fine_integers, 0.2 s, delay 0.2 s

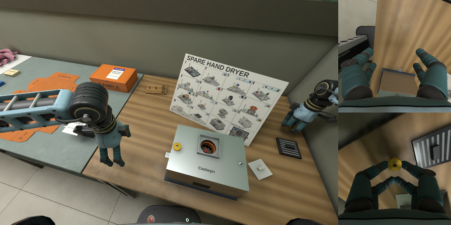R 486 -561 864, 0 0 -100, -80 60 0, 22, tips 19 -19 131, 19 20 131, -19 6 126, -19 -6 126. L 322 168 967, -1 1 -100, 100 0 -1, 87, tips 19 52 132, 19 -52 131, -19 -51 131, -19 52 131. Base. Camera 131 -1 1394, 63 1 -78, 1 -100 0
48605,-56143,86439,-13990,28086,27,2203,1878,-1867,13069,1857,1956,13100,-1857,644,12636,-1857,-581,12634,32231,16790,96709,-22155,-22170,-2,8708,1853,5175,13152,1857,-5153,13131,-1857,-5142,13138,-1857,5195,13132,0,0,0

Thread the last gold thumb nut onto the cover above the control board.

46274,-49844,97247,-23475,20905,95,704,1877,-569,12644,1857,-231,12202,-1857,106,12386,-1857,-74,12319,32191,16828,96720,-22164,-22180,8,8678,1853,5170,13157,1857,-5123,13135,-1857,-5112,13142,-1857,5197,13131,3,-8,2
